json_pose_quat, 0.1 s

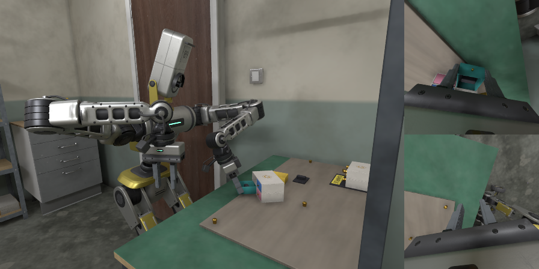R 349 -270 154, 0 0 -100, -89 -45 0, 36. L 393 55 34, 29 27 -92, -69 72 0, 55. Base. Camera 844 -687 434, -63 75 -21, 77 64 -3
{"right": {"position": [0.349, -0.270, 0.154], "rotation": [0.000, 0.851, -0.526, 0.000], "gripper": 0.036}, "left": {"position": [0.393, 0.055, 0.034], "rotation": [0.189, -0.366, 0.908, 0.075], "gripper": 0.055}, "base": [0.000, 0.000, 0.000]}

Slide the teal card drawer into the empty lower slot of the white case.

{"left": {"position": [0.402, 0.061, 0.032], "rotation": [0.199, -0.372, 0.903, 0.080], "gripper": 0.053}}
